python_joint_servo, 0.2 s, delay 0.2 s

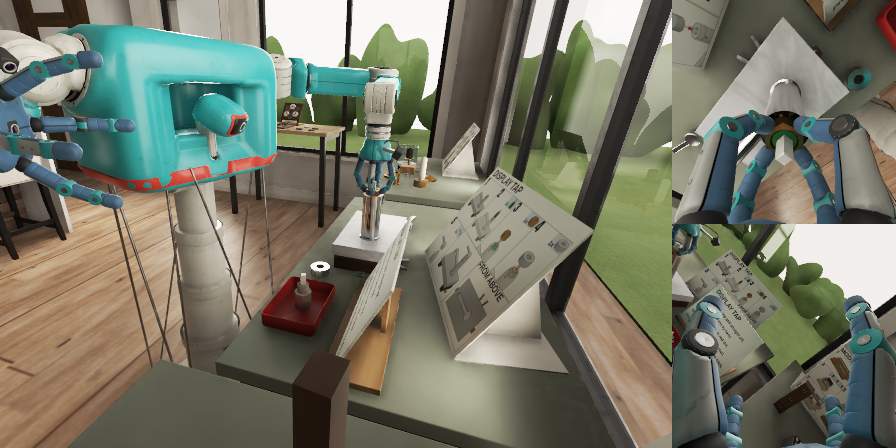R joints -11 37 36 135 -76 60 -121, 355 -340 381, 70 71 -7, 71 -70 -4, 126, tips 0 -73 123, 72 0 123, 0 72 123, -72 0 123. L joints 72 62 -72 117 -94 85 -6, 401 234 203, 0 2 -100, 24 -97 -2, 29, tips 0 21 122, 20 0 122, 0 -21 122, -21 0 122. Torso joints 507. Base. Camera 754 -510 439, -49 79 -38, 84 54 4
right.servo_j([-0.191, 0.653, 0.635, 2.355, -1.319, 1.050, -2.111])
right.gripper.move(0.126)
right.move_thumb(0.000, -0.073, 0.123)
right.move_index(0.072, 0.000, 0.123)
right.move_middle(0.000, 0.072, 0.123)
right.move_ring(-0.072, 0.000, 0.123)
left.servo_j([1.256, 1.080, -1.262, 2.045, -1.649, 1.477, -0.106])
left.gripper.move(0.029)
left.move_thumb(0.000, 0.021, 0.122)
left.move_index(0.020, 0.000, 0.122)
left.move_middle(0.000, -0.021, 0.122)
left.move_ring(-0.021, 0.000, 0.122)
torso.move(0.507)
base.move(0.000, 0.000, 0.000)

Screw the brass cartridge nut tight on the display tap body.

right.servo_j([-0.192, 0.653, 0.637, 2.356, -1.317, 1.051, -2.111])
left.servo_j([1.263, 1.083, -1.268, 2.048, -1.641, 1.470, -1.007])
left.gripper.move(0.014)
left.move_thumb(0.000, -0.011, 0.098)
left.move_index(-0.022, 0.000, 0.083)
left.move_middle(0.000, 0.023, 0.083)
left.move_ring(0.023, 0.000, 0.083)
